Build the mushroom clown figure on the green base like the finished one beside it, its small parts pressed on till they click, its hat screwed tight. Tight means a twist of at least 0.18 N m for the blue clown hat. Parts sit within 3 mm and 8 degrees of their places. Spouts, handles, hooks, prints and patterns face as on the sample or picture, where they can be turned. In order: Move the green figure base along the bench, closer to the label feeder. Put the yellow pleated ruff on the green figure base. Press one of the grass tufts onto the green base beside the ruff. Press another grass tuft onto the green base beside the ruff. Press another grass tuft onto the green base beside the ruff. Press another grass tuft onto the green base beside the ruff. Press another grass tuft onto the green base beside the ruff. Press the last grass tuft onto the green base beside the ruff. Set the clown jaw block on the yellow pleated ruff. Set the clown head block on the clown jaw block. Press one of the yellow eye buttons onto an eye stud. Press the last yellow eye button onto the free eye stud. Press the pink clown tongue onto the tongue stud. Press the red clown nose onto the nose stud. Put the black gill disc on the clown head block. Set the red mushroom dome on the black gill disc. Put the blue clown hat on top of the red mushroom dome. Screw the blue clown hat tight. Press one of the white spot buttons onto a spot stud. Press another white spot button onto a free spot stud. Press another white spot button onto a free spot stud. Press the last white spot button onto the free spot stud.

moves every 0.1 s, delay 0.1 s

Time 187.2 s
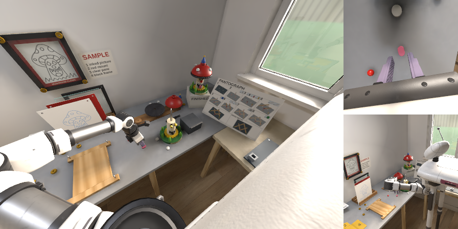C543 R455650349512599510566500425032e406558270 E469543

R502497502487500514500
R502497502487500514500
R501497501487500514500
R501497501487500515500
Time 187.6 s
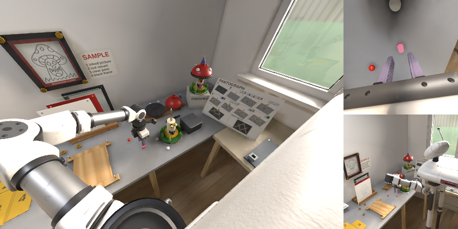C543 R456649350492599493566500425032e415552286 E469543

R501498501487500515500
R501499500488500514500e521508531
R500499500489500512500e515516525
R499500499491500510500
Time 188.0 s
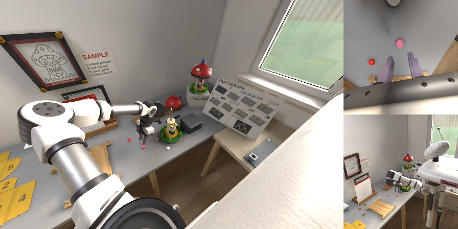C543 R456648350472593476566500425032e424551300 E469543

R499500499493500507500
R500500499497500504500
R500500500
hold
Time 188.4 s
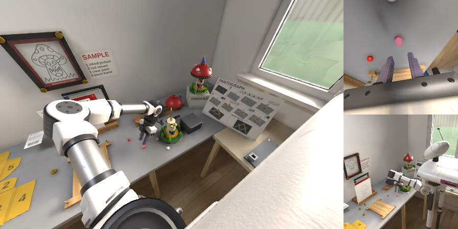C543 R456648350463587467566500425032e428555306 E469543

hold
hold
R500509499
R499517498
R499525498499499500500
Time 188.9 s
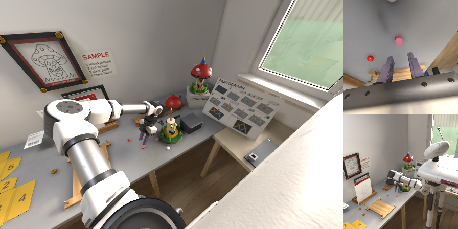C543 R456648350462587467566500425032e428555306 E469543

R499525498
R500522498
R500516499
R500508500
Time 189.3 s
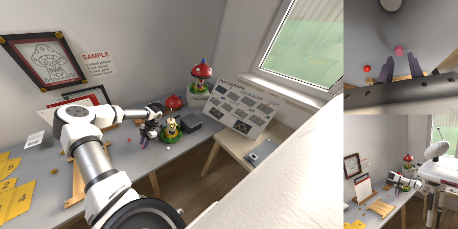C543 R455658349463586466567500426032e429561308 E469543

R500503500
hold
hold
R500500500500500500468
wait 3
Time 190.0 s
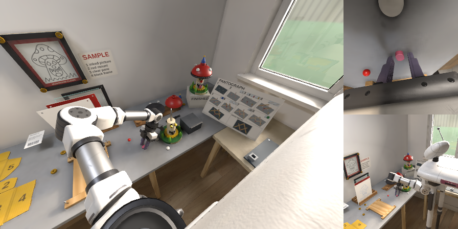C543 R456660349463587466567500426032e429563308 E469543

hold
hold
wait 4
R500491497501500500500
R501483493503498500500
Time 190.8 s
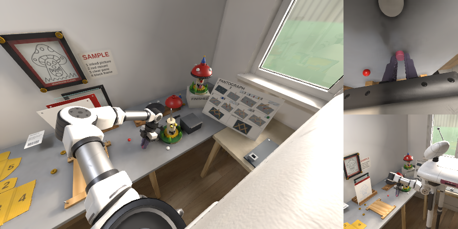C543 R456660349463587466567500426017e429563308 E469543

R505480485508495499500
R511484477512492498500
R515487475515490497500
R518490479516489497500e484486474
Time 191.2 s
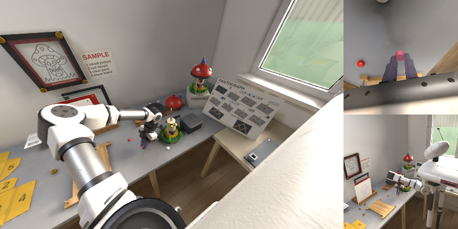C543 R457655345465589471570505428017e425556302 E469543

R520493484517489497500e484497477
R522495488517489498500e484507481
R523496491517489498500e489507487
R524497494516489498500
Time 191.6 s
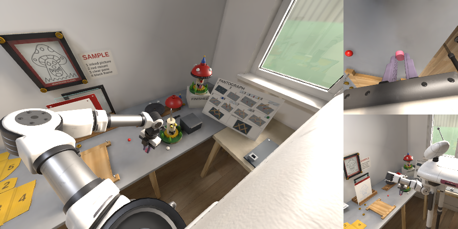C543 R465650336472595490581518444017e418553292 E469543

R524498496516490497500
R525499498517490497500
R524499499517489498500
R525500501517489498500
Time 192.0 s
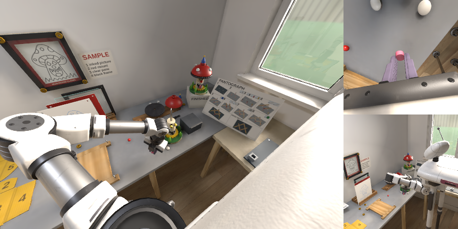C543 R474649334476597508589526461017e417554291 E469543

R525501502516490498500
R525501503517490497500
R524501503517489497500
R524501504517489498500
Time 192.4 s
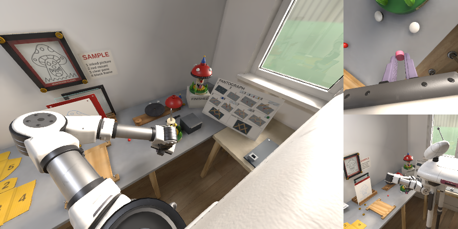C543 R484650334476593526594529481017e419557296 E469543

R524501504517489498500
R523501505517489498500
R522502506517489497500
R521502508517489498500e531513531
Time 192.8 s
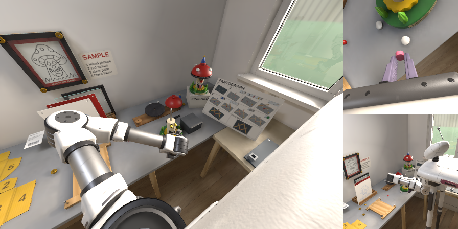C543 R494650336474586544596527502017e426564306 E469543

R521502510517490498500e532513530
R519501512517490498500e533515527
R517502515516489498500e533513525
R515501518517489498500e539503525
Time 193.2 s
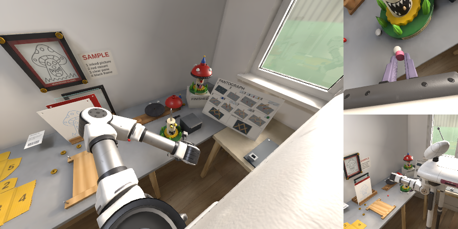C543 R501651339470577557595522520017e438571317 E469543

R513500521517489498500e540495523
R511500525517490498500e538494519
R506499530516490498500e531494514
R502499533514491498500e522498509
